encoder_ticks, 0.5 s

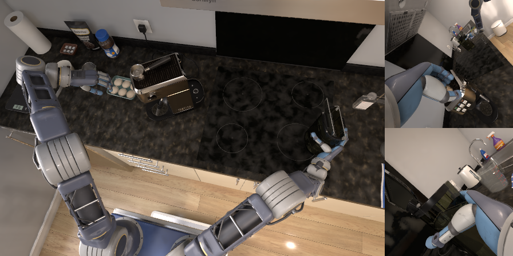R joints 40 63 -10 90 154 76 -65, 764 -554 185, 93 33 14, 33 -94 0, 81, tips 13 -18 99, 17 97 100, 4 97 101, -10 98 97. L joints 2 30 -47 78 70 103 -113, 678 258 409, 11 -25 -96, -39 88 -28, 29, tips 13 -18 105, 17 -60 105, 4 -60 105, -11 -61 103. Torso joints 657. Camera 356 -219 1095, 33 19 -93, 23 -97 -12
2502,2768,1929,3067,3801,2908,1313,81,13,-18,99,17,97,100,4,97,101,-10,98,97,2076,2395,1514,2937,2848,3225,762,29,13,-18,105,17,-60,105,4,-60,105,-11,-61,103,657

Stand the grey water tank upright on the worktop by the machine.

2501,2768,1929,3066,3802,2907,1312,81,13,-19,99,17,97,99,4,97,101,-10,98,97,2077,2394,1513,2936,2847,3227,762,29,13,-19,105,18,-61,105,4,-60,105,-11,-61,103,657
